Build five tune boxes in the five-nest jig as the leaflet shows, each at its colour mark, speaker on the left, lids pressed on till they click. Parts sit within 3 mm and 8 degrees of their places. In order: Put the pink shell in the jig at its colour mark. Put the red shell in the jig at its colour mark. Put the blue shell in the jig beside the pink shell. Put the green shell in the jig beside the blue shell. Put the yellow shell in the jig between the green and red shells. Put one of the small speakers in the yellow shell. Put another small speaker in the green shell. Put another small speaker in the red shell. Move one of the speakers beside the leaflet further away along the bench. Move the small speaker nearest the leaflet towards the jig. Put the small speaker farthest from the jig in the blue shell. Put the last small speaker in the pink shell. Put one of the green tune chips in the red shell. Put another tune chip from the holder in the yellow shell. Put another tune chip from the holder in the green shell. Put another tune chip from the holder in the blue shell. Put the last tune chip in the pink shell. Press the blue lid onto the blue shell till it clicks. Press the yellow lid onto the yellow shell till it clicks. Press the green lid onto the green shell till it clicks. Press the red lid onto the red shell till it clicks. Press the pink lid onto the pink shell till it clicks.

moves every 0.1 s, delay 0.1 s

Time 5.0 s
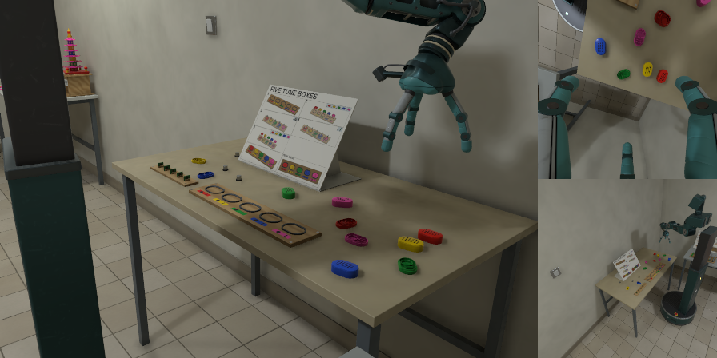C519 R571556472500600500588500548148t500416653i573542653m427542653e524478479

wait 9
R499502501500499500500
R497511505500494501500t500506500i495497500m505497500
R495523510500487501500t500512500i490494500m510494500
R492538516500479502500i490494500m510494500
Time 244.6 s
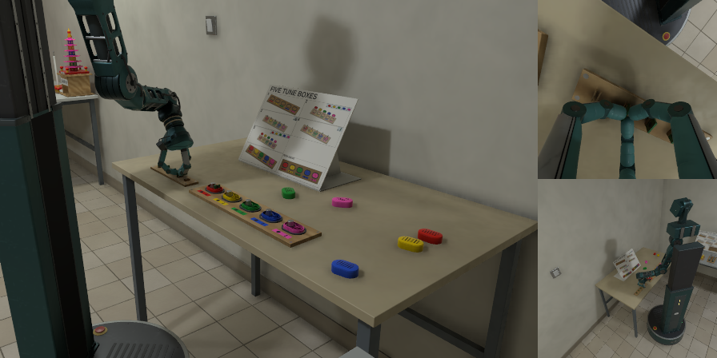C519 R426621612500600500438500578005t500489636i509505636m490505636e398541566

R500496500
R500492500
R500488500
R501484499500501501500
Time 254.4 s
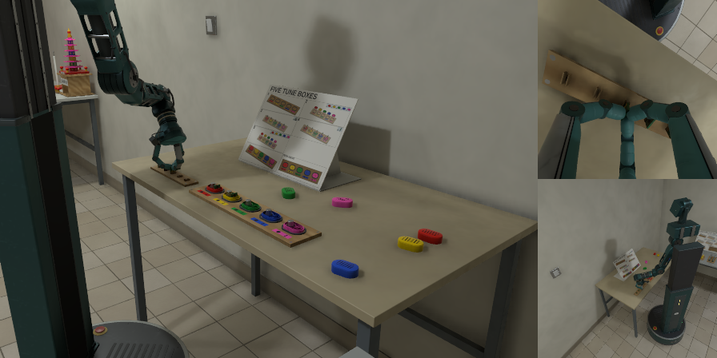C519 R419618621500600501439499579003t500488636i507504636m492505636e397538574

R507481496499500501500
R515479492498500502500
R529480484497500503500
R542484474497500503500
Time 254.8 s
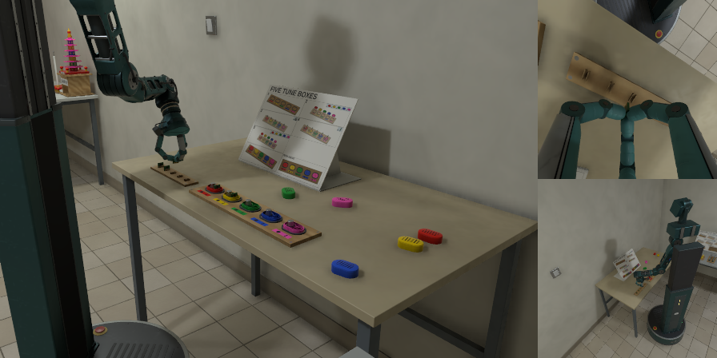C519 R424610619498600499439500579003t500488636i507504636m492505636e397539571

R546493465497501503500i499498500m502498499
R546500462498501503500i500498500m502498499
R545503460498501502500i500498500m501498499
R543503459498501501500i500498499m501498498
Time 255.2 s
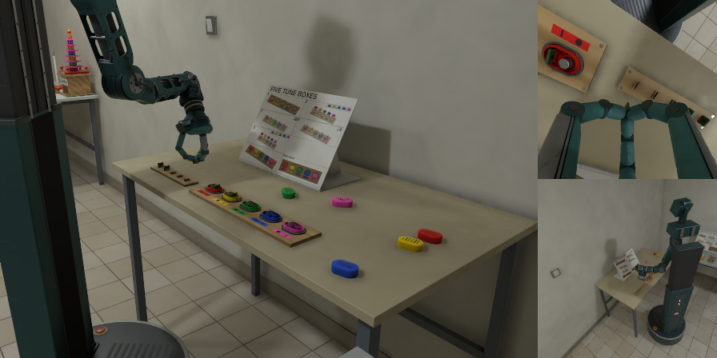C519 R443608604492600496440499580003t500488636i507504637m492505636e403541565

R542502458499501501500i500498499m501498498
R541501457i500498499m501498499
R538500455500500500500i500498499m501498499
R537500452501500499500i500498499m501498499
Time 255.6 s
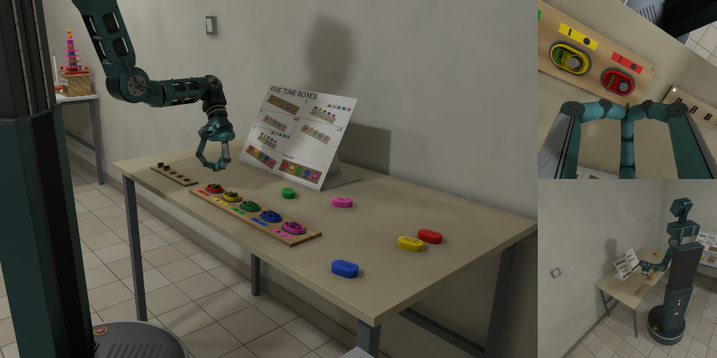C519 R461608586490599495441498581003t500488636i507504636m492505636e407541560

R535499451501499498500i500498499m501498499
R533498451501499497500i500498499m501498499
R532498450501498496500i500498499m501498499
R530499450500498495500i500498499m501498499
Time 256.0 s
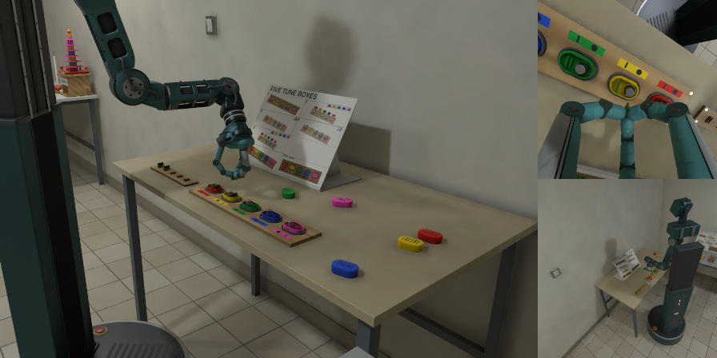C519 R475608565492600497440497580003t500488636i507504636m492505636e410541554

R527504454500498495500i500498499m501498499
R523509460501498495500i500498499m501498499
R515513472502499496500i500498500m501498499
R508515485502499497500i500498500m501498499
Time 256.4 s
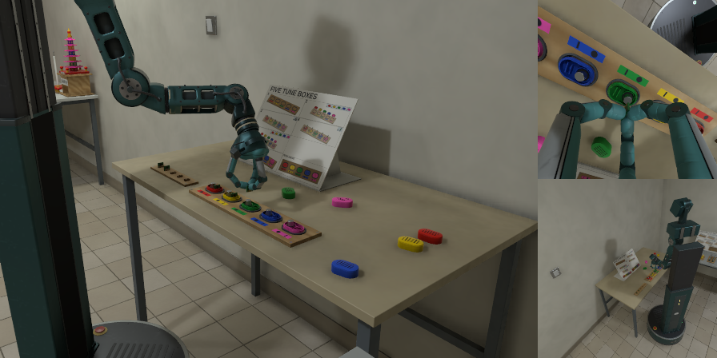C519 R486610546497600499438499578003t500488636i508504636m492505636e412541549

R503510495i499498500m501498499
R501504499i499498499m501498499
Ri499498499m501498499
Ri500498499m501498499
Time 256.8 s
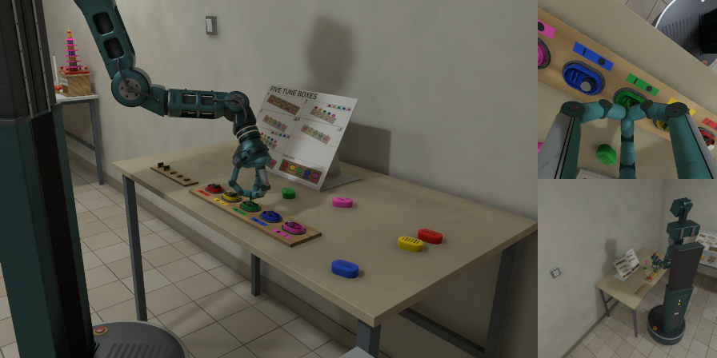C519 R487613543499600500437499578003t500488636i507504637m492505636e413541548

R500500500500500499500i500498499m501498499
Ri500498499m501498499
Ri500498499m501498499
Ri499498499m501498499
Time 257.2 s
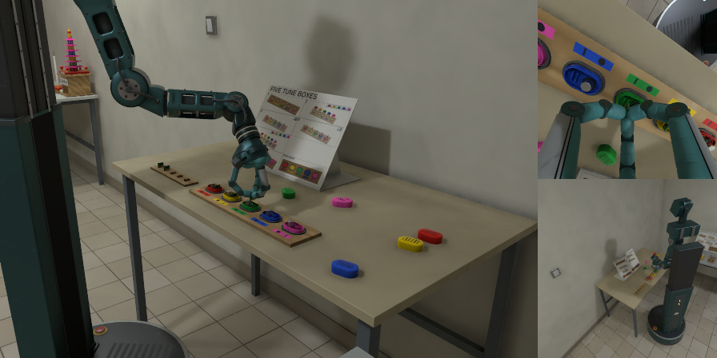C519 R487613543500600500437500578003t500488636i507504637m492505636e412541548

Ri499498499m501498499
R501502500501501501500i499498499m501498499
R501504500502501501500i500498499m501498499
R501506500502501501500i500498499m501498499
R500507500502501501500i500498499m501498499
R500507500i499498499m501498499
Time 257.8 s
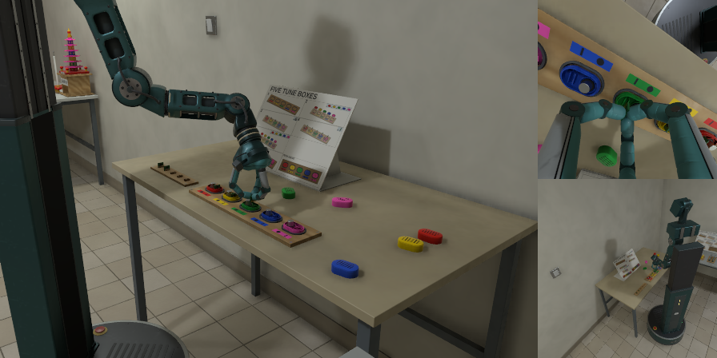C519 R487615543499600502438498579003t500488636i507504636m492505636e414541547

R500506500i499498499m501498499
R501506500i499498499m501498499
R500506500i499498499m501498499
R500505500i499498499m501498499
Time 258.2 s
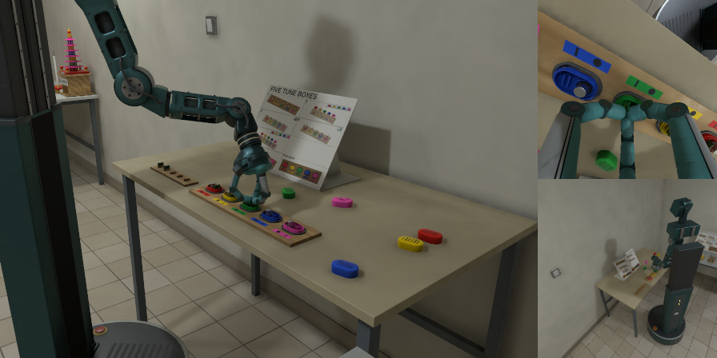C519 R487618543498600503439497579003t500488636i507504636m492505636e415541547

R500504500i499498499m501498499
Ri499498499m501498499
Ri500498499m501498499
Ri500498499m501498499
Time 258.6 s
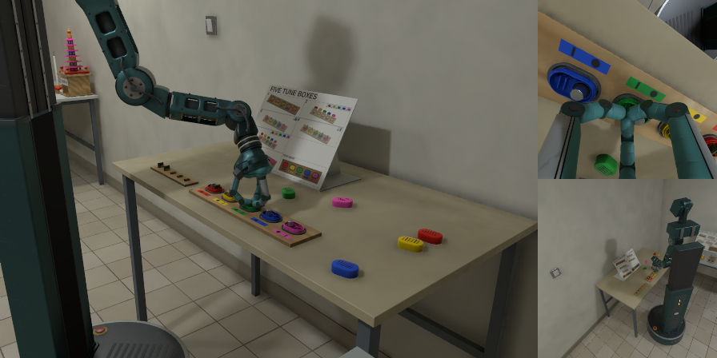C519 R487619543498600503439497579003t500488636i507504636m492505636e416540547

Ri499498499m501498499
Ri500499499m501498499
R500499500t500501500i500499500m500499500
Rt500499500i501500500m499500500
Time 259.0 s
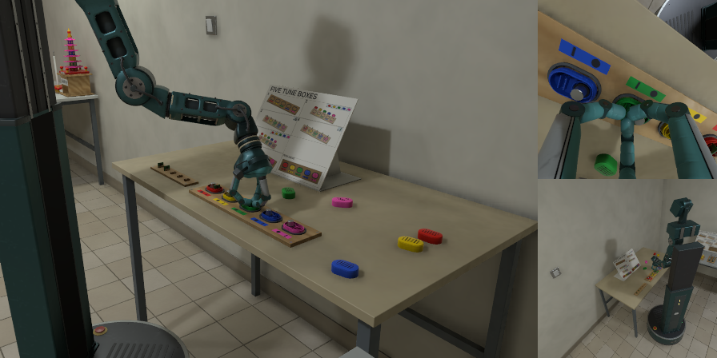C519 R487619543498600503439497579003t500488636i507504636m492505636e415540547

R500498500t500498500i501501500m499501500
Rt500498500i502501500m498501500
R500499500t500497500i503502500m497502500
hold
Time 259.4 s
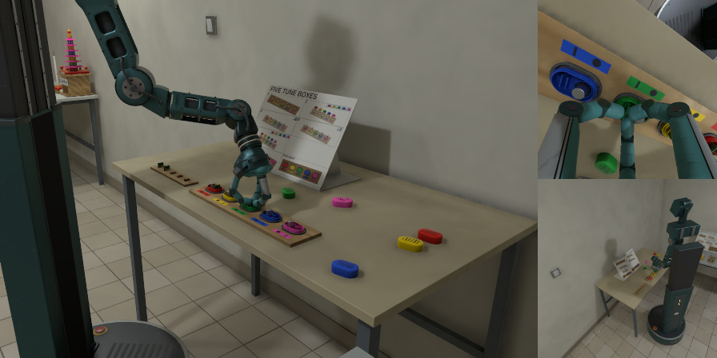C519 R488619543498600503439497579007t500486637i509505637m491505636e415540547

Rt500499500i504502500m497502500
Rt500501500
R500499500
R500496500
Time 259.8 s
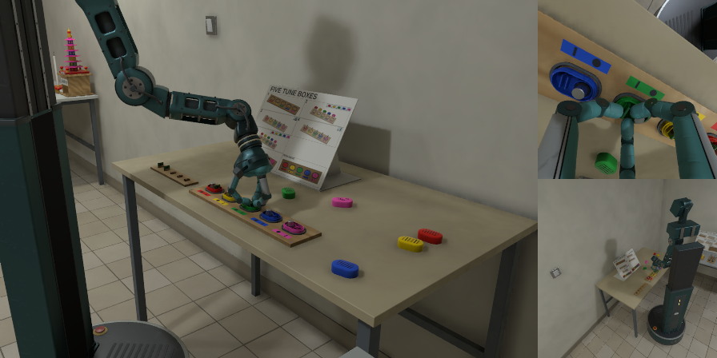C519 R487619543498600503439497579013t500485637i512507636m488507636e415540547

R499493500
R499489500
R500485501
R498481508499500501500
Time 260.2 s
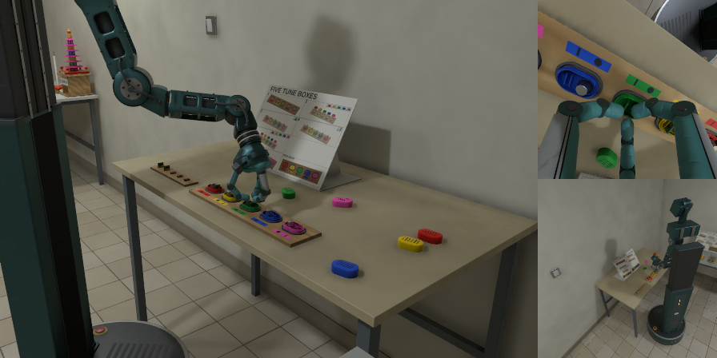C519 R487615544498600503439497579013t500485637i513508637m487507636e414541547

R494480517498500503500
R487486533497501504500
R480493547497502504500
R476498554498502504500
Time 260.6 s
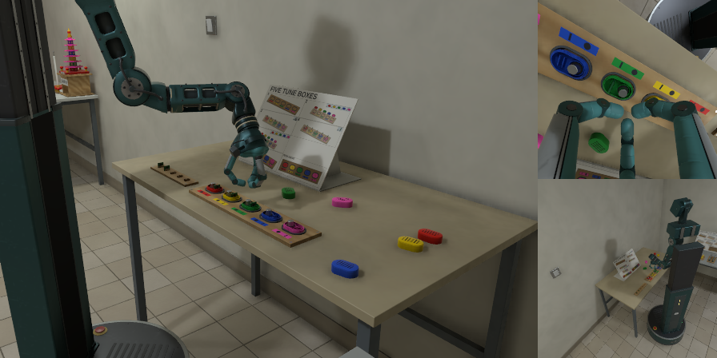C519 R483608554495600500440497580013t500485637i513508637m487507636e413541550

R474500554499501504500
R472501553499501504500
R471501553499501503500
R470501552500501503500
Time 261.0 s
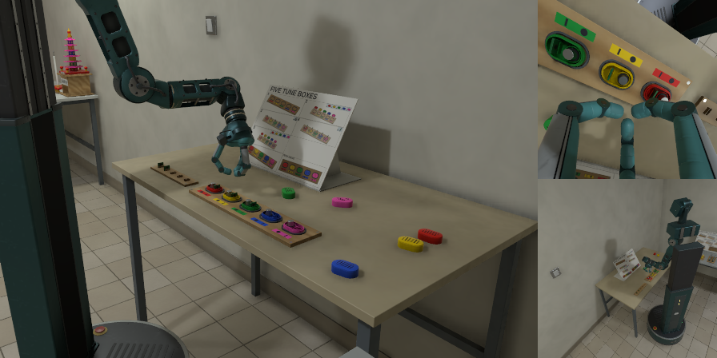C519 R472608576490599497441497581013t500485637i513508637m487507636e412541556

R468501551
R465500549
R462500547
R460500545501499499500
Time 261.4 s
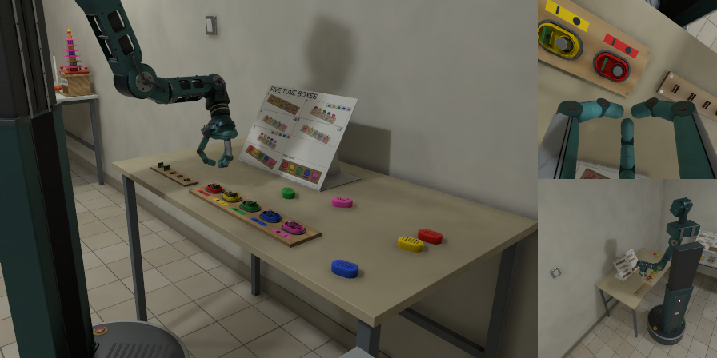C519 R457608598489599497442496581013t500485637i513508637m487507636e411539565

R459500544502498498500
R457500541502497498500
R455499540502497497500
R453496537501498497500
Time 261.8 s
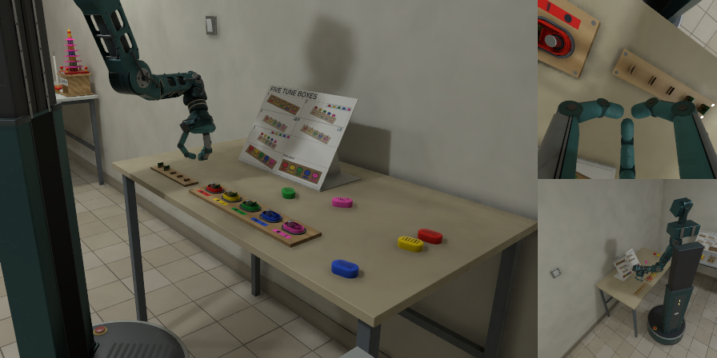C519 R439608616493600498439497579013t500485637i513508637m487507636e406538572

R451495533501498497500
R453500526502499497500
R457508516501500497500
R468512508501500498500
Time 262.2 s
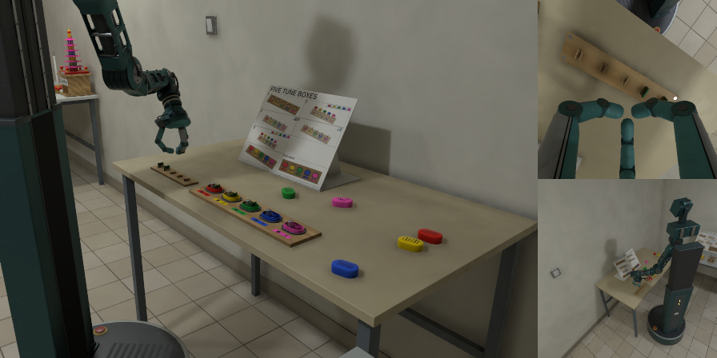C519 R420608629499600499437500578013t500485637i513508637m487507636e398536579

R480512503
R491508500
hold
hold
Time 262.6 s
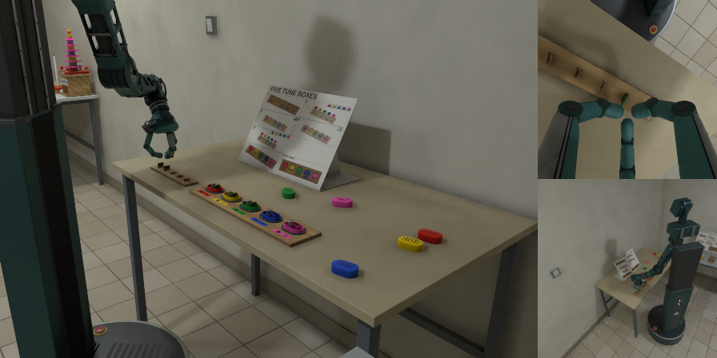C519 R412612630500600500437500578013t500485637i513508637m487507636e395536581

hold
hold
R500505499500501500500t500497500i502501500m497501500
R500509499
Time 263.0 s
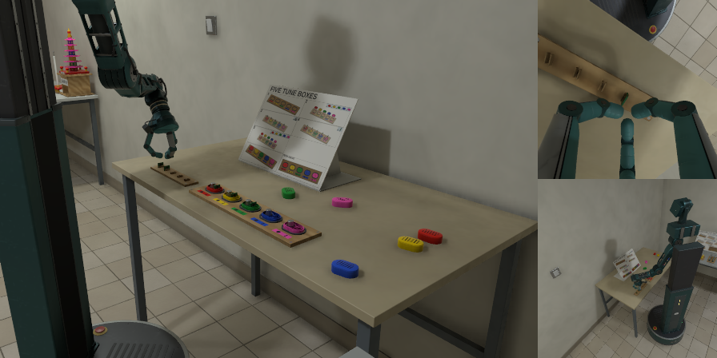C519 R412612630500600500437500578013t500485637i513508637m487507636e395536581

R501512500501501499500i502501500
R501514500501501500500
R500514500500501500500
R500511500
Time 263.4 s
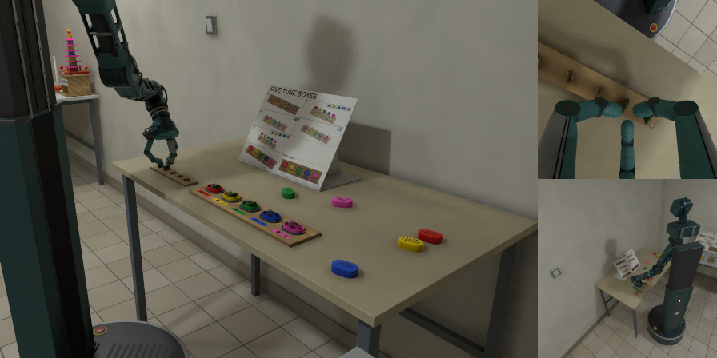C519 R412617630500600500439500579018t500482637i515509637m485509636e395535582

R499508500
R500506500
R500503500
hold
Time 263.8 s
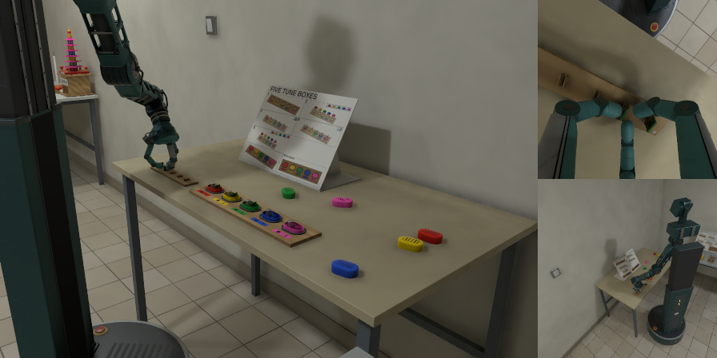C519 R412621630500600500439500579018t500482637i515509637m485509636e395534585

R500500500
hold
Rt500504500i497499500m502499500
Rt500506500i496497500m504498500
hold
Rt500505500i495497500m504498500
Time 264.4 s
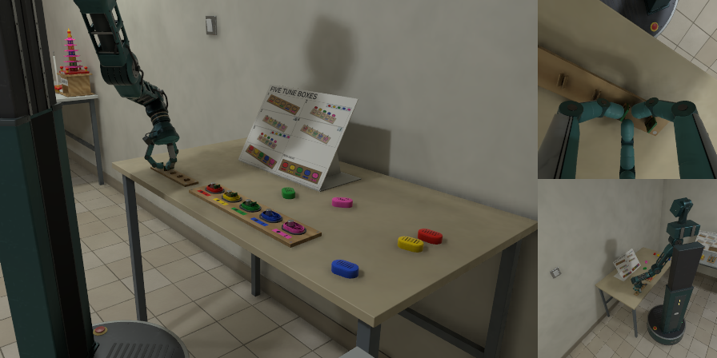C519 R412621630500600500439500579012t500486637i513507637m487508636e395534585

Rt500505500i495497500m504498500
Rt500500499m504498500
Rt500501498i498499498m501499499
Rt500502498i498499497m502499498
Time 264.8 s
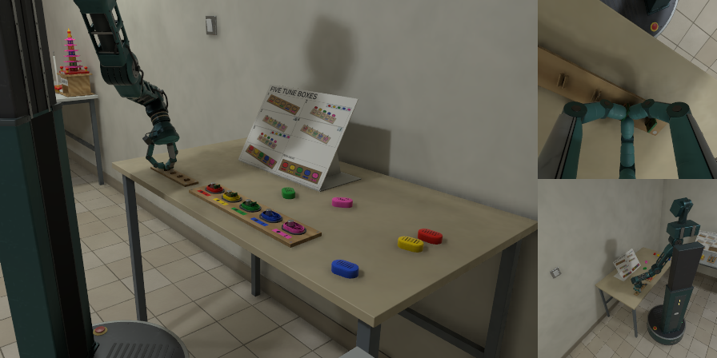C519 R412621630500600500439500579005t500488637i509505638m490506637e395534585

Rt500504498i498499498
hold
Rm501499499
hold
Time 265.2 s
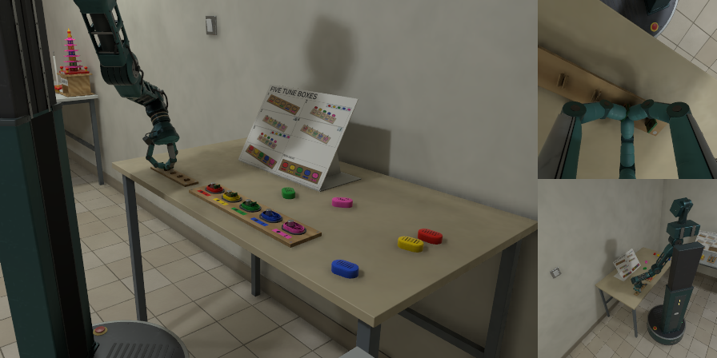C519 R412621630500600500439500579004t500489636i508505636m490506636e395534585

hold
R500496500
R500492500
R500488500
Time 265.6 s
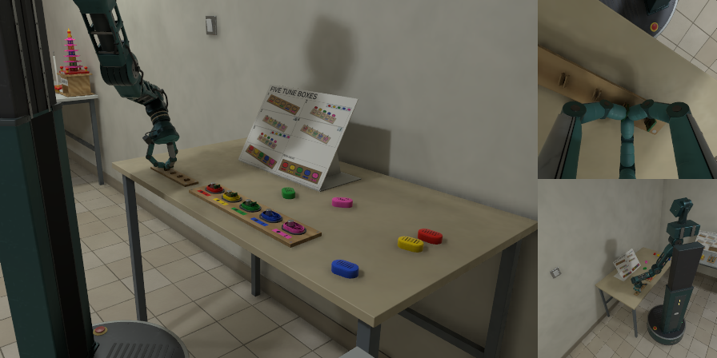C519 R412620630500600500439500579004t500489636i508505636m490506636e395534585

R501484499
R507481497499499501500
R516479493499498501500
R531480483499498502500
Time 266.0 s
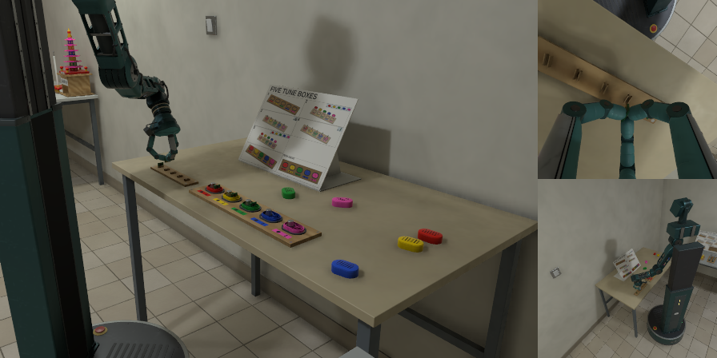C519 R414612629500600500438500579004t500489636i508505636m490506636e395536581

R543483471499498503500
R548490462
R547497458498500501500
R545501455
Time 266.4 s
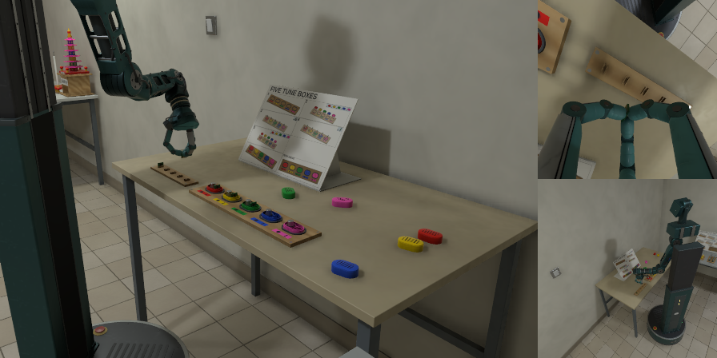C519 R432607616496600499437498577004t500489636i508505636m490506636e400539571

R543503455498501501500i499498499m501498500
R542503453i499498499m501498500
R543501453499501500500i499498499m500498499
R542501452499501500500i499498499m500498499
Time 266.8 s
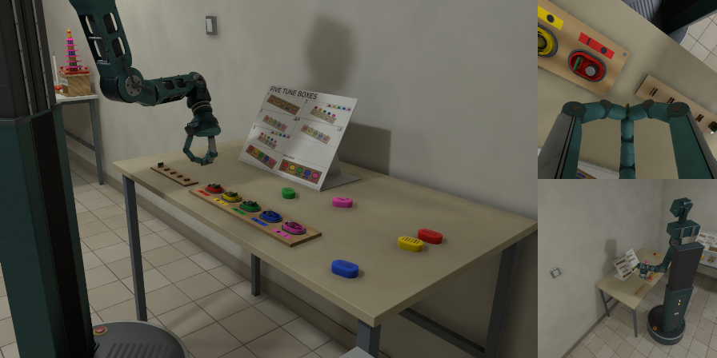C519 R450607597494600497438498578004t500489637i508505636m491505636e403541561

R541501452i499498499m500498499
R540500451499501499500i499498499m500498499
R540499451i499498499m500498499
R540498451i499498499m500498499
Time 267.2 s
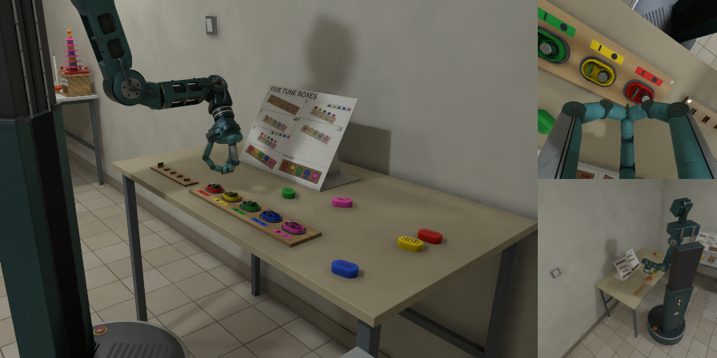C519 R467607576493600496439498579004t500489637i508505636m490506636e406542555

R539498450i499498499m500498499
R538498449500500498500i499498499m500498500
R538498448500500497500i499498499m500498500
R536499448500499497500i499498499m501498500
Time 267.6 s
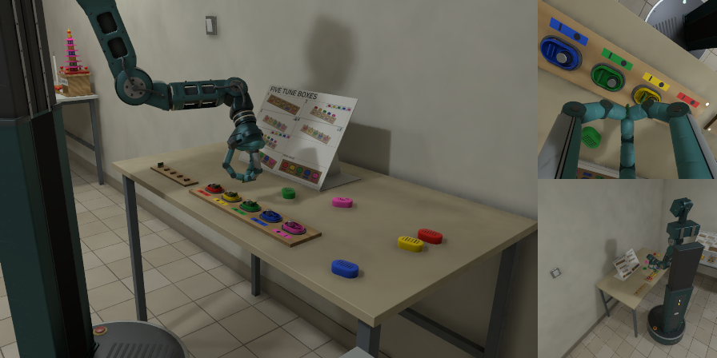C519 R483606554494600497439499579004t500489637i508505636m490506636e413541552

R535500449501499497500i499498499m501498499
R531507453501499497500i499498499m501498499
R526513459501500497500i499498499m500498499
R517517472502500497500i499498499m500498499
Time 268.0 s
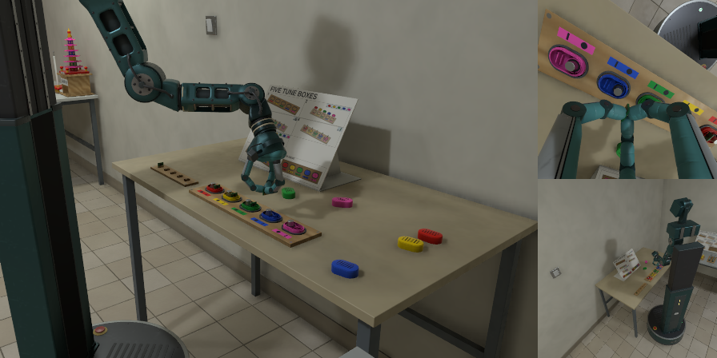C519 R497608533496600498438499578004t500489637i508505636m491505636e422538546

R510516484502500497500i499498499m500498499
R504511494i499498499m500498499
Ri499498499m501498499
Ri499498499m501498499
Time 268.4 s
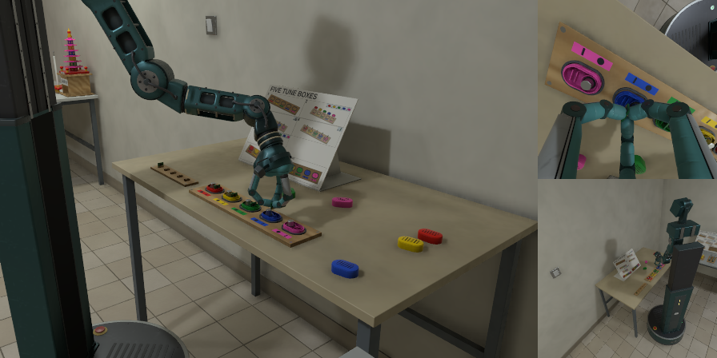C519 R501613526499600501438499578004t500489637i508505636m490506636e427536543

Ri499498499m500498499
Ri499498499m500498499
Ri499498499m500498499
Ri499498499m500498499
Ri499498499m500498499
R500500500i499498498m500498499
R500502499501499500500i499498499m500498500
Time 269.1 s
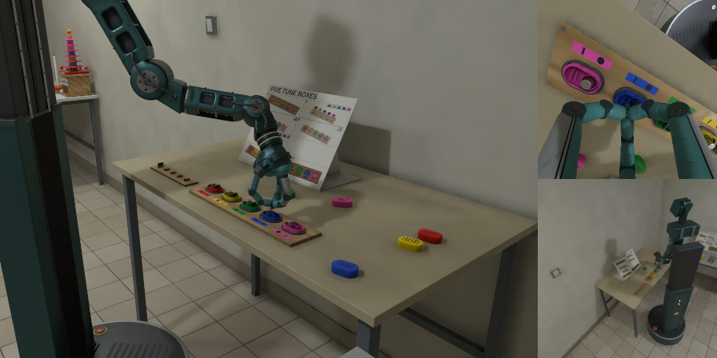C519 R501613527499600500438499578004t500489637i508505636m490506636e427536543

R501505498502499501500i499498499m501498500
R501507498502499501500i499498499m501498499
R501508499502499501500i499498499m501498499
R500508500i499498499m500498499
